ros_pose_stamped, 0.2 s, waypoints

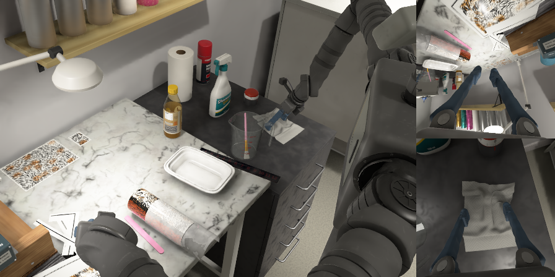R 349 -582 20, 38 -18 -91, -42 -91 0, 86. L 581 319 287, 47 -53 -71, 86 45 24, 22. Camera 201 778 1047, 23 -72 -65, -93 -35 6
right_pose: {position: {x: 0.3488, y: -0.5822, z: 0.0202}, orientation: {x: 0.954, y: -0.211, z: 0.210, w: 0.046}}
right_gripper: {position: 0.0864}
left_pose: {position: {x: 0.5812, y: 0.3194, z: 0.2871}, orientation: {x: 0.515, y: 0.767, z: -0.094, w: 0.372}}
left_gripper: {position: 0.0221}

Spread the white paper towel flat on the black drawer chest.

right_pose: {position: {x: 0.3489, y: -0.5825, z: 0.0199}, orientation: {x: 0.953, y: -0.213, z: 0.213, w: 0.046}}
left_pose: {position: {x: 0.5810, y: 0.3194, z: 0.2872}, orientation: {x: 0.517, y: 0.765, z: -0.092, w: 0.372}}
